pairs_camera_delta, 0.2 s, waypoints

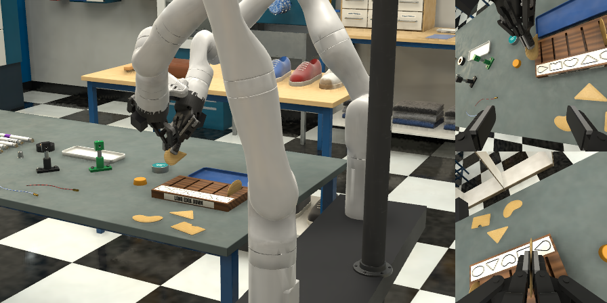R -138 -16 1991, -29 88 -37, -65 11 75, 3. L -178 -42 1805, -8 52 85, 74 60 -30, 85. Camera 672, -1 -96 -28

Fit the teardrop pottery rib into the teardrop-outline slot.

R: position x=+6 y=+18 z=+27 rotation rx=+5.0 ry=-13.6 rz=+7.8 grip=-3 | L: position x=-8 y=+2 z=-20 rotation rx=-4.2 ry=+0.2 rz=-0.5
